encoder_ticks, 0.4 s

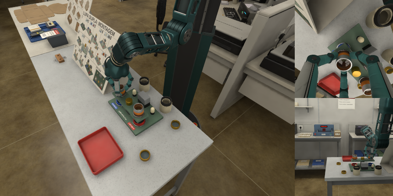R joints 25 7 99 -38 -92 -112, 375 -211 94, 0 0 -100, 15 99 0, 34, tips 0 -26 152, 22 13 152, -22 13 152. Torso joints 829. Base. Camera 818 76 588, -65 -23 -73, -35 94 1
2331,2125,3172,1616,1002,770,34,0,-26,152,22,13,152,-22,13,152,829,0,0,2048

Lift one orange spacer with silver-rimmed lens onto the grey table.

2334,2134,3205,1615,970,742,19,0,-19,149,13,7,148,-13,7,147,829,0,0,2048
